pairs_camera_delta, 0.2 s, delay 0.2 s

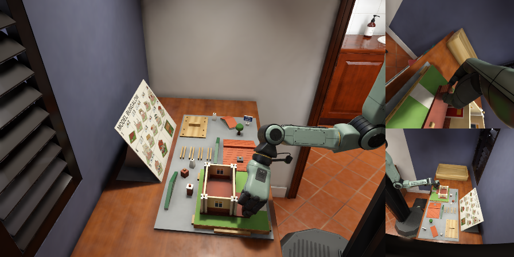R 180 270 910, -34 78 53, -13 51 -85, 9, tips 20 36 148, 21 73 150, 8 54 76, -13 51 68. Base. Camera 809, -1 -82 -57

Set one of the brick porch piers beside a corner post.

position x=+0 y=+3 z=+3 grip=-9 thumb thumb_x=+0 thumb_y=+1 thumb_z=+0 index index_x=+0 index_y=-1 index_z=+0 middle middle_x=+0 middle_y=+0 middle_z=+0 ring ring_x=+0 ring_y=-1 ring_z=+0 | base forward=+0 left=+0 turn_left=+0.0
